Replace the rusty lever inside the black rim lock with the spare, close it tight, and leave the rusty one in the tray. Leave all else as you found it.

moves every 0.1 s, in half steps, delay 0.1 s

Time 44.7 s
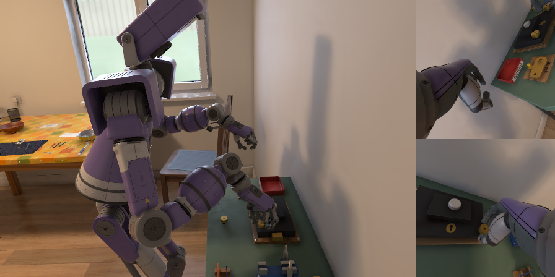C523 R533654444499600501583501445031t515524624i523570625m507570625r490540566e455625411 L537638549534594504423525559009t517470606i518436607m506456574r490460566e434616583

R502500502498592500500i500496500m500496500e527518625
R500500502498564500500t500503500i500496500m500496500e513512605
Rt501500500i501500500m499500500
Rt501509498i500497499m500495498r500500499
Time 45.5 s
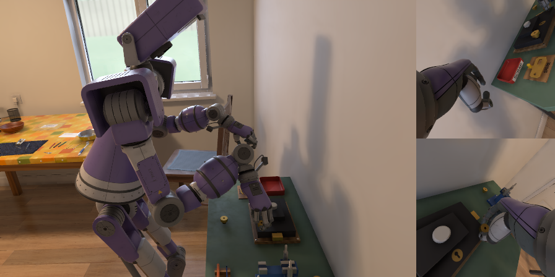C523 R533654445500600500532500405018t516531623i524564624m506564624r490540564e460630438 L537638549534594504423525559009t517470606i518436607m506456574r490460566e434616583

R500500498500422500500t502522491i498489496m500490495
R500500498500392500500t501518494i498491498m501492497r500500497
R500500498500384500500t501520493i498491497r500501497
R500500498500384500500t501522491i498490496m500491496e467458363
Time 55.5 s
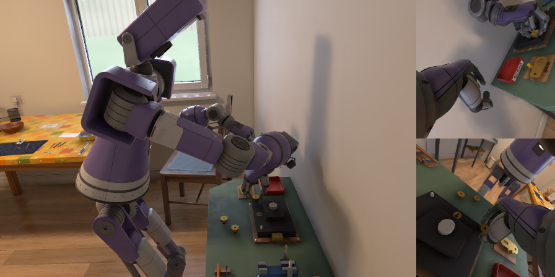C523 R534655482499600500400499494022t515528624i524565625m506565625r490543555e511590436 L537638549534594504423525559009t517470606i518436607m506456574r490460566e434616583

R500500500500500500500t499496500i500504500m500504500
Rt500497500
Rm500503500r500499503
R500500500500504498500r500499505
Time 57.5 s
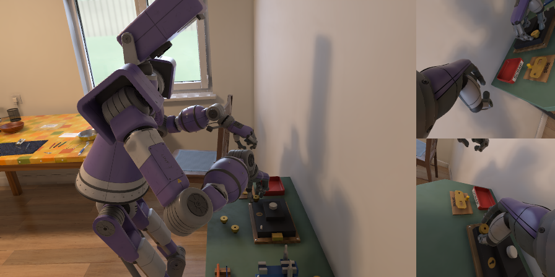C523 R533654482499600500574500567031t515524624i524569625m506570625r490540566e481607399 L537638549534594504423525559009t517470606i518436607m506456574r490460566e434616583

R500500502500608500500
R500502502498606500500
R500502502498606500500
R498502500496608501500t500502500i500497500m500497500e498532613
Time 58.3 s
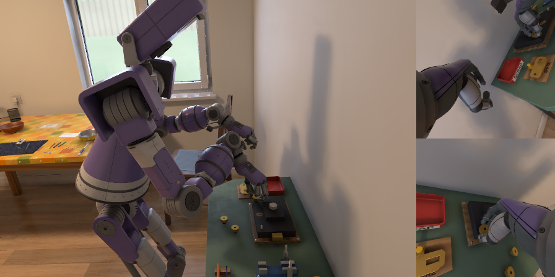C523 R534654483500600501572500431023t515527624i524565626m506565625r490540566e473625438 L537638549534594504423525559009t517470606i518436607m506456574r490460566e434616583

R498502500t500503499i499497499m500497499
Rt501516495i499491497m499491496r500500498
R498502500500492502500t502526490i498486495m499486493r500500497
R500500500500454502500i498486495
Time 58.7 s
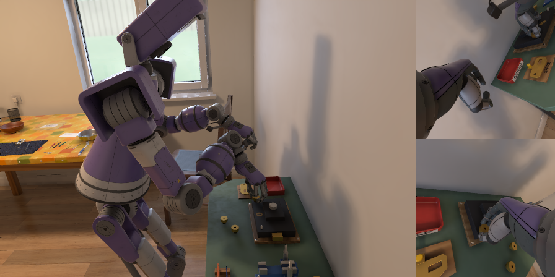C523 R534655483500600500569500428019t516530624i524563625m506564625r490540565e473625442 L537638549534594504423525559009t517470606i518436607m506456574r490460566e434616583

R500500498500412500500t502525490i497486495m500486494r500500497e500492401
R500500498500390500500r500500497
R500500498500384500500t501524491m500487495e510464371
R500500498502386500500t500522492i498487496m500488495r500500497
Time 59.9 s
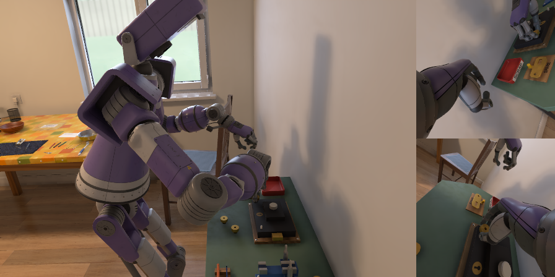C523 R533655482500600500514500599018t515530624i524562625m507564625r490542556e490597397 L537638549534594504423525559009t517470606i518436607m506456574r490460566e434616583

R504500499500390502500t501515496i499492498
R502500500502386500500t501516495i499491497m499491496
R502500502500384500500t501517494
R502500502500382500500t500509498i499496499m500495499
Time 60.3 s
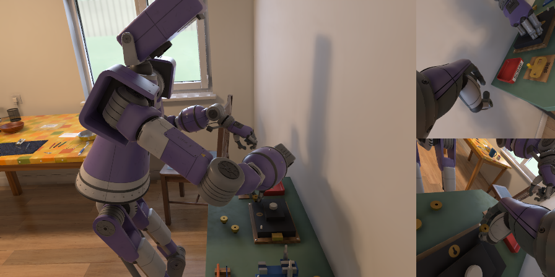C523 R534655482500600501439500579018t516530624i524562625m506564625r490543556e501594410 L537638548534594504423525559009t517470606i518436607m506456574r490460566e434616583

R502500502500384500500t499500500i500501500m501500500
R502500502498408500500t499499500i500502500m501501500e534474584
R500500502498452500500t499498500i500502500m500502500
R500498500498512500500t499498500i499502500m500503500
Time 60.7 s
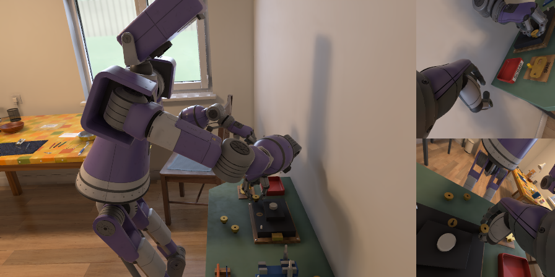C523 R534655482500600501402500520022t516528624i525564625m507565625r490543556e510589429 L537638549534594504423525559009t517470606i518436607m506456574r490460566e434616583

R500498500500568500500t500497500i499502500m500503500
R500498498500602500500t500497500i500503500m500503500
R500498498500614500500t500498500i500504500r500499502e455520397
R500498498500616500500i500503500r500499505
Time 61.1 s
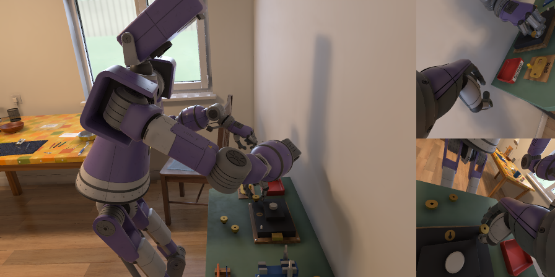C523 R534654482501600499431501573029t515525624i524568625m507569625r490543556e505593415 L537638548534594504423525559009t517470606i518436607m506456574r490460566e434616583

R498498500502616502500t500499500m500501500r500499506
R498498500502616500500r500499506
R498500502502616500500r500499505e429532441
R497498505502614500500r500499504e414568476
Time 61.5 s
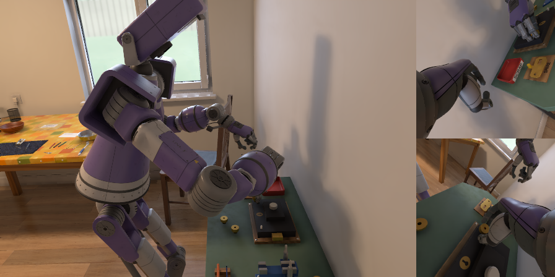C523 R534654482500600499498501600031t515524624i524570625m507570625r490541563e496595401 L537638549534594504423525559009t517470606i518436607m506456574r490460566e434616583

R498500502502612500500e413580502
R500500500500612498500
R502498500500614498500
R502498502500618498500
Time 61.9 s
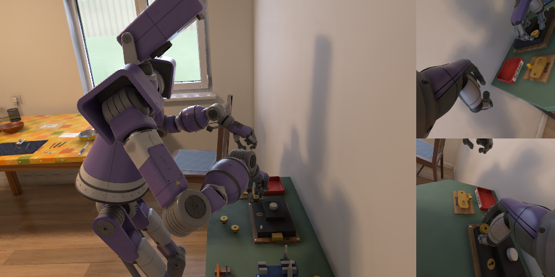C523 R533654482499600500571501571031t515524624i524570625m507570625r490540566e480608400 L537638549534594504423525559009t517470606i518436607m506456574r490460566e434616583

R502500502500618498500
R502500502498616498500
R500500502498620498500
R500500502498618498500t500504500i500495500m500495500e499528621
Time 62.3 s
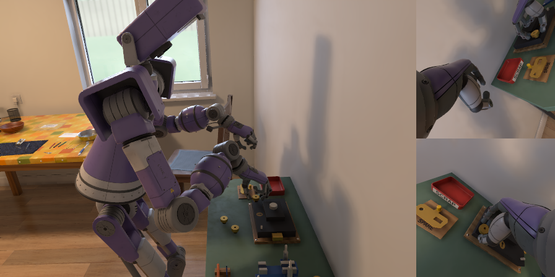C523 R534654482499600501600501494031t515524624i524570625m507570625r490540566e470622417 L537638548534594504423525559009t517470606i518436607m506456574r490460566e434616583

R500502502498614498500
R500500502498596500500i500495500m500495500
R498500502498550500500t500503500i500496500m500497500
Rm499500500
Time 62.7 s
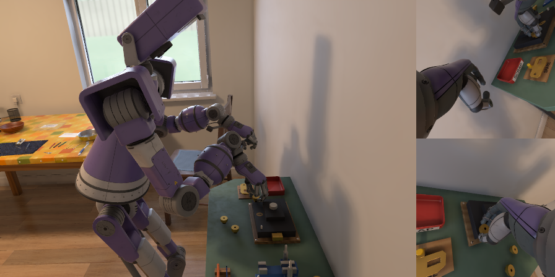C523 R534654483500600501571501429023t515528624i524565625m507566626r490540566e470626442 L537638549534594504423525559009t517470606i518436607m506456574r490460566e434616583

R498500500498502500500t500503501i499500500
R498500500t501509498i499495499m499494498r500500499
Rt502518494i498489497m500489496r500500497
R500502498500478500500i498489496e502500471
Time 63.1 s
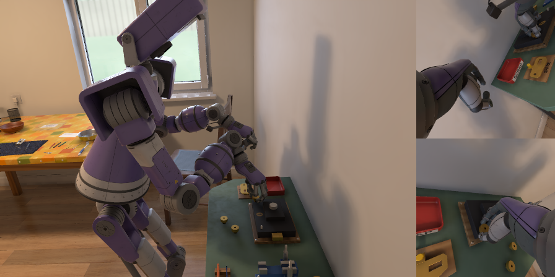C523 R534654483500600500569500427020t515530624i524564626m506565625r490540565e470626444 L537638549534594504423525559009t517470606i518436607m506456574r490460566e434616583

R500500498500436500500t501512496i499491497m500492497r500500497
R500500498500400500500t500510497i499493498m500494498r500500497
R500500500502388500500t499513496i499492498m500494498e505478374
R498500500502384500500t499515495m500493497r500500497
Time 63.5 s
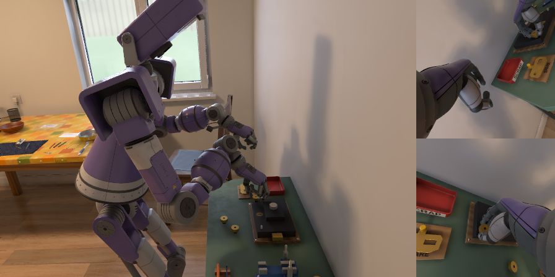C523 R534655482500600499595500470018t516530624i524563625m506563625r490540561e470626431 L537638548534594504423525559009t517470606i518436607m506456574r490460566e434616583

R500500500502382500500t499517495i498491497
R500500500500386502500t500516495r500501497
R500500500500384502500t500515495
R500500498502386502500
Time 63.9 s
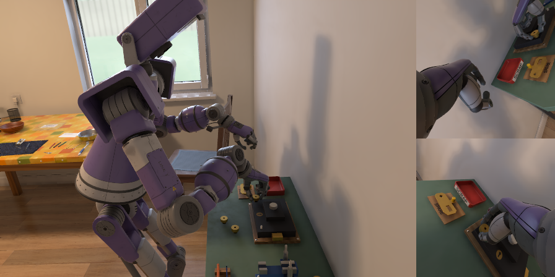C523 R534655482500600499586501551018t515530624i524563625m506563625r490541558e474616407 L537638549534594504423525559009t517470606i518436607m506456574r490460566e434616583

R500500498502388502500r500501499
R500500498502390502500e570426480
R502500498502394502500t500517495i499490497m500491497r499501499
R502500500502392502500t501517494
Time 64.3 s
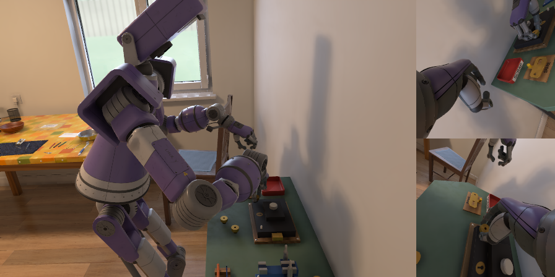C523 R534655482500600499522501597018t515531623i524563625m506564625r490542557e487602398 L537638549534594504423525559009t517470606i518436607m506456574r490460566e434616583

R502500500502390502500r500501499
R502500500500388500500
R502500502500384500500
R500500502500382500500t500512497i499494498m500494498
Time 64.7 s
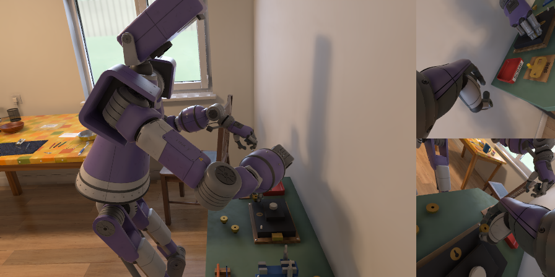C523 R534655482500600500446500584018t515531623i524563625m507564625r490543556e499596408 L537638549534594504423525559009t517470606i518436607m506456574r490460566e434616583

R500500502500384500500t500504499i500498499m500498499
R500500502500396498500t499500500i500501500m500501500
R502498502498436498500t500499500i500502500m500502500
R500498500498486500500t500499500i500502500m500503500
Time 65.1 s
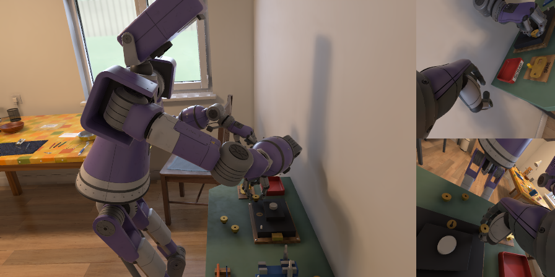C523 R534654482500600501403499523021t515528624i525564625m507564625r490543556e509592428 L537638549534594504423525559009t517470606i518436607m506456574r490460566e434616583

R500500500498546498500t500498500i500502500m500503500e490506459
R500502498500592498500t500497499i500503500m500504500
R499498496500612500500
R500496498500616500500t500499500i500503500r500499502e446520400
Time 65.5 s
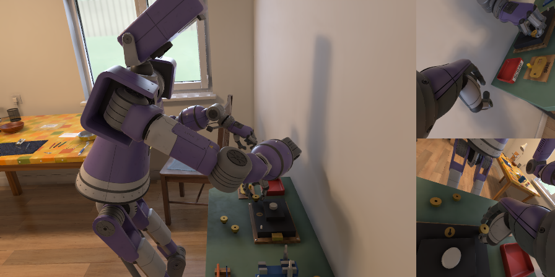C523 R534654482500600500419500559027t515526623i525567625m507568625r490543556e508593423 L537638549534594504423525559009t517470606i518436607m506456574r490460566e434617583

R500498500502616500500t500499501i499502500r500499505
R500500500502618500500t500499501r500499505
R498500500502614500500r500499505
R496498503502610500500r500499505e426544458
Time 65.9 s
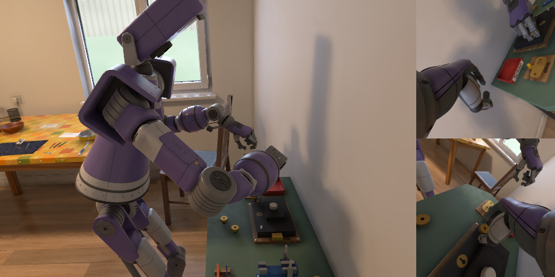C523 R534654482499600499489501599030t515524624i524569625m507569625r490542560e496597404 L537638549534594504423525559009t517470606i518436607m506456574r490460566e434616583

R498498502502610498500r500499504e417566485
R500500500500610498500r500499503
R500498502502614498500
R500498502502618498500
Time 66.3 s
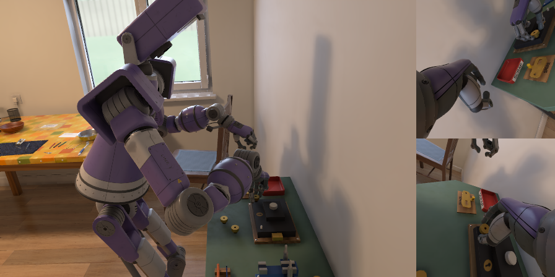C523 R533654482499600499563501578030t515524624i524569625m507569625r490541565e481607399 L537638549534594504423525559009t517470606i518436607m506456574r490460566e434616583

R502498502500618498500
R502498502498618498500
R502498502498620498500
R500500502498618498500t500501500i500499500m500498500e488536621
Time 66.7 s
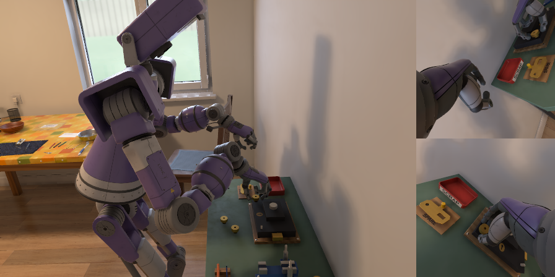C523 R533654482498600501600502505030t515524624i524569625m507569625r490540566e471621415 L537638549534594504423525559009t517470606i518436607m506456574r490460566e434616583

R500500502498616498500t500504500i500496500m500495500
R500500502498612498500e508506618
R498500502498576498500t500504500i500496500m500495500
Rt500503500i500496500m499500500
